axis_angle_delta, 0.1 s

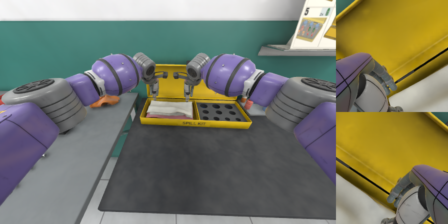R 731 -104 100, 1 0 -100, 100 -6 1, 29, tips 15 25 125, 21 69 125, 4 69 125, -13 69 122. L 745 69 101, 2 0 -100, -100 6 -2, 30, tips 15 -24 124, 21 -69 125, 4 -69 125, -13 -70 121. Base. Head 0 38. Camera 197 0 415, 79 0 -62, 0 -100 0

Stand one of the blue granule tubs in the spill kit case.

right position: -1.9 -0.1 2.4; rotation: 0.00 0.00 1.00 0.5; gripper: 4.2; thumb: 0.0 -0.7 0.0; index: 0.0 0.6 0.0; middle: 0.0 0.6 0.0; ring: 0.0 0.6 0.0
left position: -2.1 0.0 2.3; rotation: 0.12 0.94 0.32 0.1; gripper: 4.2; thumb: 0.0 0.6 0.0; index: 0.0 -0.6 0.0; middle: 0.0 -0.6 0.0; ring: 0.0 -0.6 0.0
base: 0.0 0.0 0.0
